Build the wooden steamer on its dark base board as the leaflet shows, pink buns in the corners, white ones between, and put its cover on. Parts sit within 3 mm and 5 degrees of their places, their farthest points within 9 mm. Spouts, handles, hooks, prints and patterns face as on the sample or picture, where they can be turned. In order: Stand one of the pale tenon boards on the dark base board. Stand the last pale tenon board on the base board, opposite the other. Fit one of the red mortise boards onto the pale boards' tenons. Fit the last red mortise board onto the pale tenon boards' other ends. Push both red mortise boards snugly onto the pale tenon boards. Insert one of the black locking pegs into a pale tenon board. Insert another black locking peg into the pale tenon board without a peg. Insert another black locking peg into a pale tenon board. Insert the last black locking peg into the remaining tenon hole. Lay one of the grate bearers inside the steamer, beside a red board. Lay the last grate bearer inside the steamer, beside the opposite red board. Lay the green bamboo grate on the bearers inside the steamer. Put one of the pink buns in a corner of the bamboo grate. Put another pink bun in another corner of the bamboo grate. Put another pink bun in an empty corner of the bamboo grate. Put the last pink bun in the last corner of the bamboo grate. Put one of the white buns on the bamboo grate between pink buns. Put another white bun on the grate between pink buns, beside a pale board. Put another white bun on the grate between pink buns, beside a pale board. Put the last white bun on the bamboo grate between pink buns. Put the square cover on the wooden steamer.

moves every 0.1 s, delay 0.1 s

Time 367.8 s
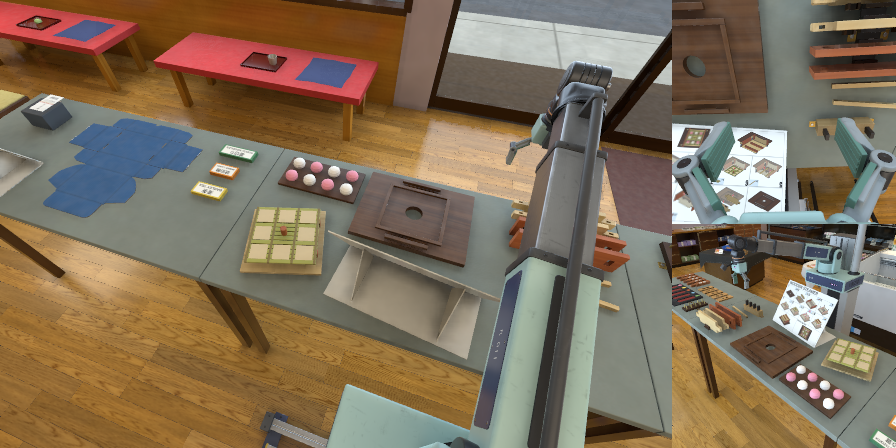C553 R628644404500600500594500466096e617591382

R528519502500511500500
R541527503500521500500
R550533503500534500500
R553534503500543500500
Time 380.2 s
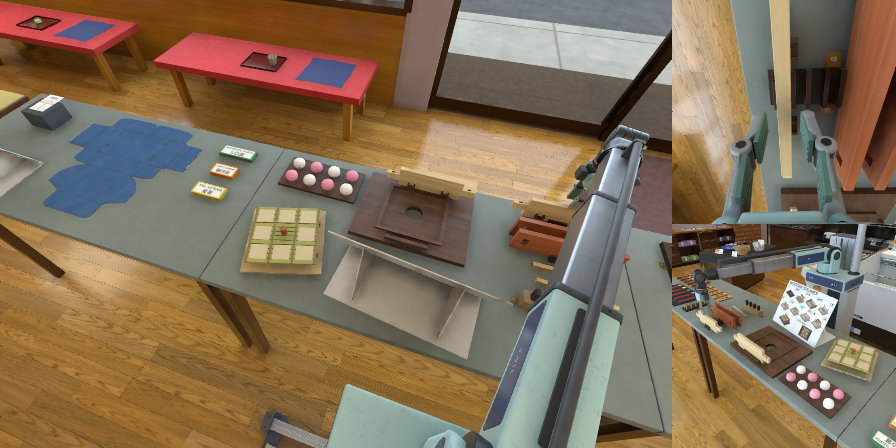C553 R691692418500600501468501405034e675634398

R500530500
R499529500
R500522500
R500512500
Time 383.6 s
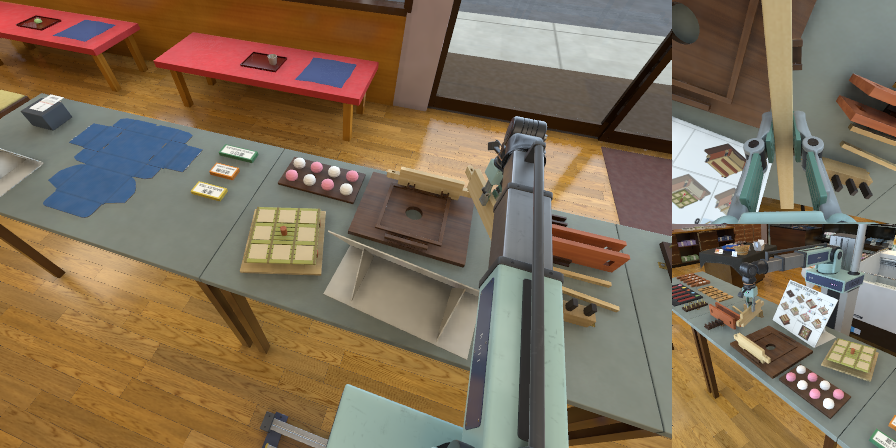C553 R610675404501600500599499515015e601619381

R433502487500448501500
R432505488500449501500
R430514488500451500500
R430524488500456500500
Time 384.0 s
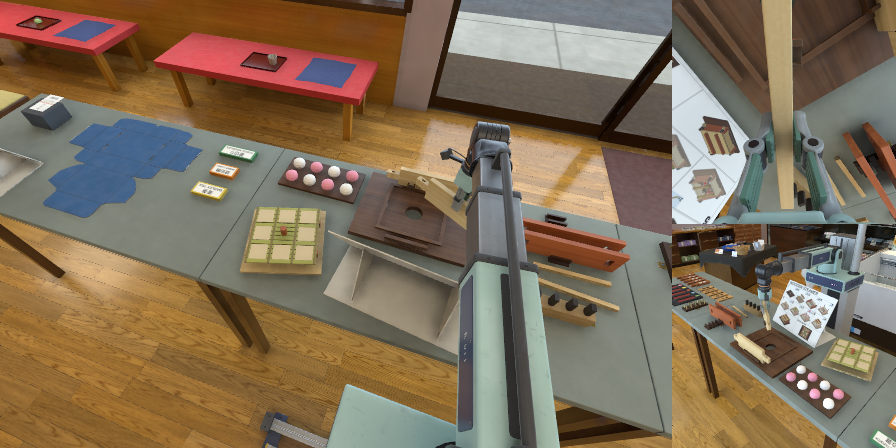C553 R588676401500600500574500567015e582620376

R441537489500466500500
R457545492500477501500
R476543495500488501500
R489534498500494501500
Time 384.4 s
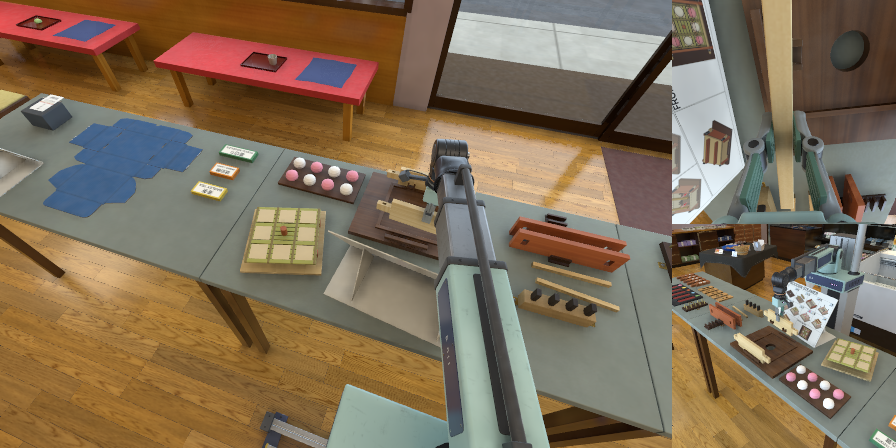C553 R568686397501600500540500592015e565628372

R496519499
hold
hold
hold
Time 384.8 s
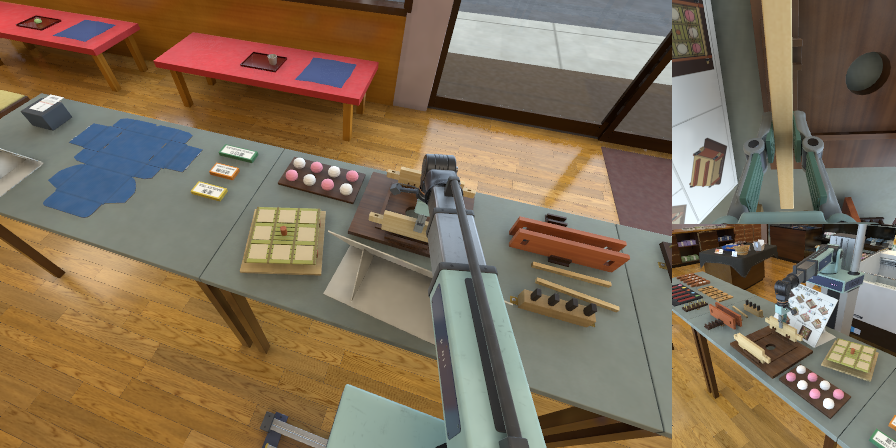C553 R565695397500600500535500594015e563636372

R500500500
hold
R500501500
R500503500
R501505500
R501507500
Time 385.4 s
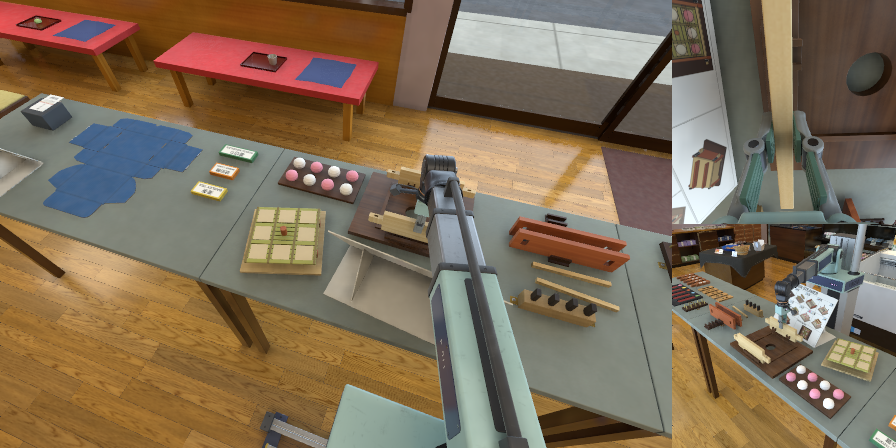C553 R565696397500600500535500594015e563636372

R500507500
R499505499
R499503498
R499502498
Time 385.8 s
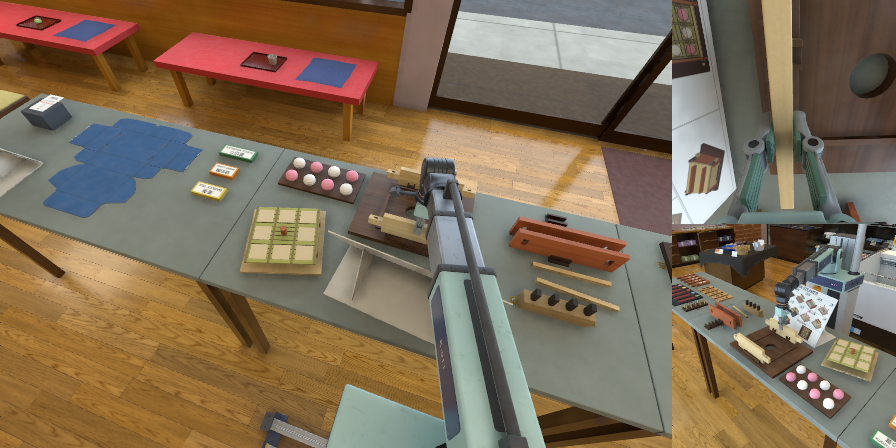C553 R565698397500600500535500594015e563638372

R500502499
R500504500
R500505500
R500506501
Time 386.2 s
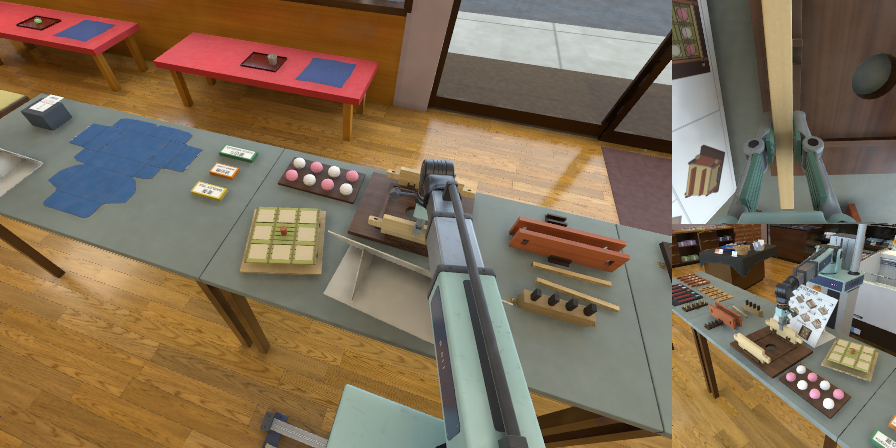C553 R565699396500600500535500594015e563639372

R500506501
hold
hold
hold
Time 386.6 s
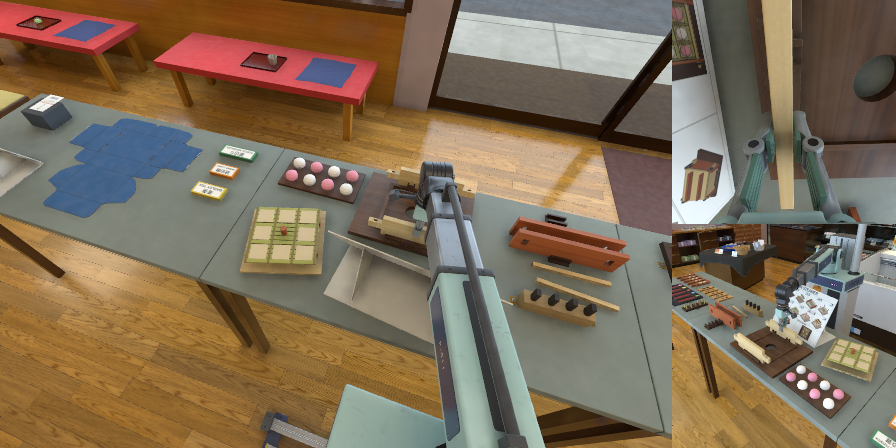C553 R565701396500600500535500594015e563640372

R500501500500500500511
hold
hold
hold
R500499500
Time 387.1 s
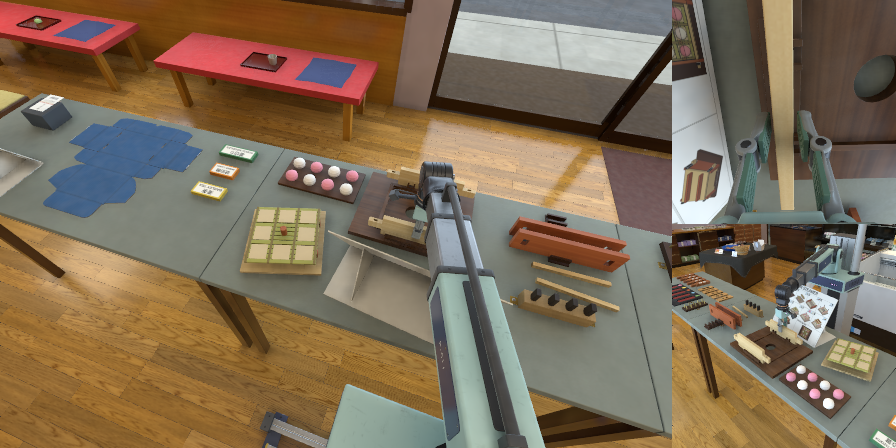C553 R565701396500600500535500594027e563641372

R500493500
R501484500
R504473500
R510466499500503500500
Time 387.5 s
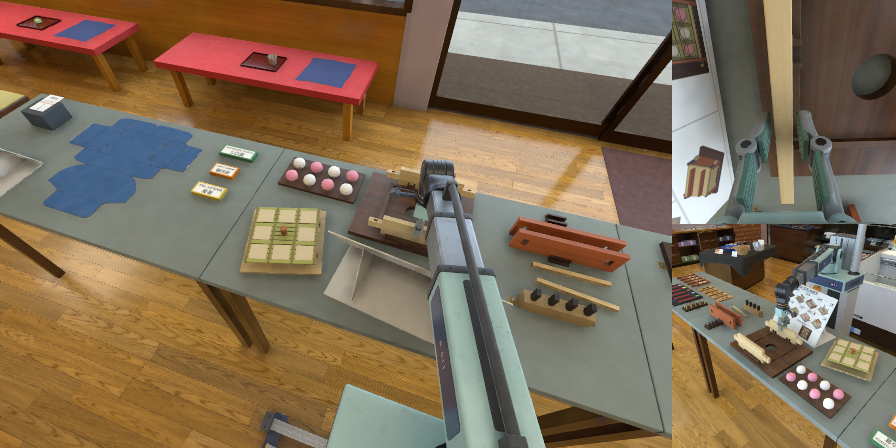C553 R565698396500600500535500594027e563639372

R526468498500513500500
R542475497500524500500
R551484497500537500500
R551492497500545500500
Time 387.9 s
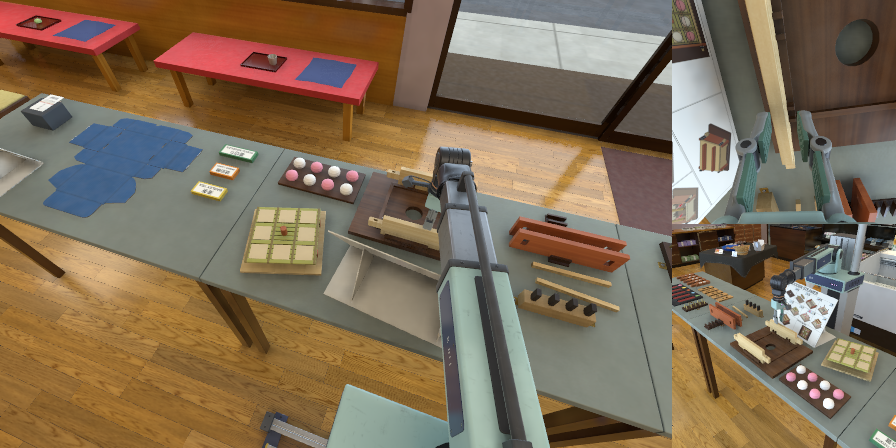C553 R574688396500600500549500587027e569631371

R547497498500550500500
R545499498500552500500
R544501498500553500500
R543501497500553499500
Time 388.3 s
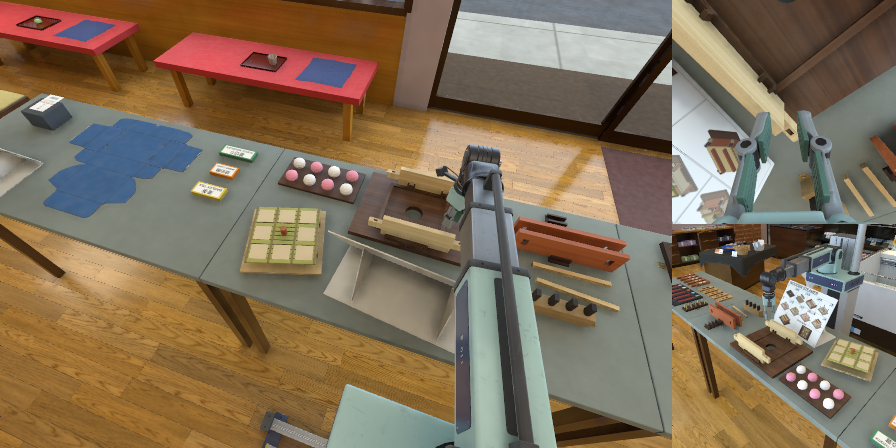C553 R590687395499600500588500548027e582629371

R543502497500553499500
R543502497500553500507
R543502498500553500500
R543502498500553500500
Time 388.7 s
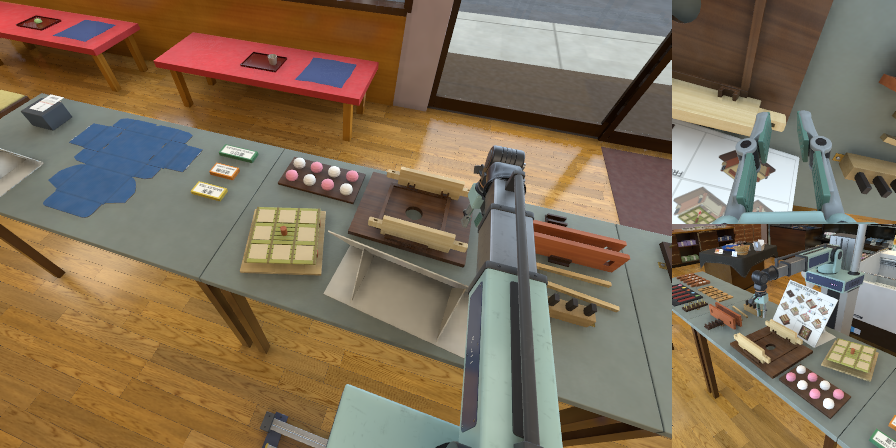C553 R604688394500600500600500491029e594629370

R543502498500553500500
R543502497500554500500
R543502497500554500500
R543502497500553500500
